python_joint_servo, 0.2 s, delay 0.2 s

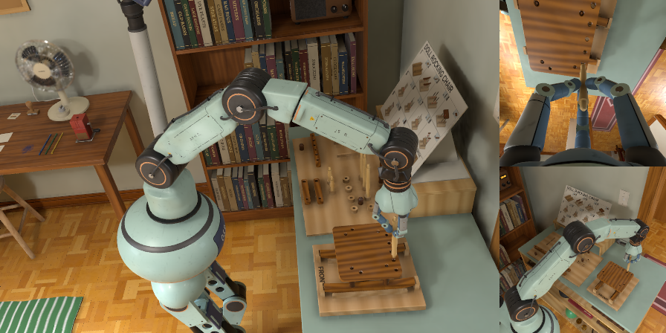R joints 20 42 67 2 66 -1, 586 -213 247, 1 1 -100, 94 -34 1, 8, tips 0 -12 146, 12 7 146, -9 5 146. Torso joints 320. Base. Camera 379 -1042 1165, -11 77 -63, 99 2 -15
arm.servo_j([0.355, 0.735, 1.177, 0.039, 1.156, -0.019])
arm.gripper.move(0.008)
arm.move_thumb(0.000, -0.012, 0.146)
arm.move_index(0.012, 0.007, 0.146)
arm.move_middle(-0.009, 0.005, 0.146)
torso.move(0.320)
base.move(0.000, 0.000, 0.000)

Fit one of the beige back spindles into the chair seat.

arm.servo_j([0.358, 0.768, 1.161, 0.048, 1.155, -0.027])
arm.gripper.move(0.000)
arm.move_thumb(0.000, 0.000, 0.140)
arm.move_index(-0.004, -0.003, 0.136)
arm.move_middle(0.007, -0.004, 0.135)
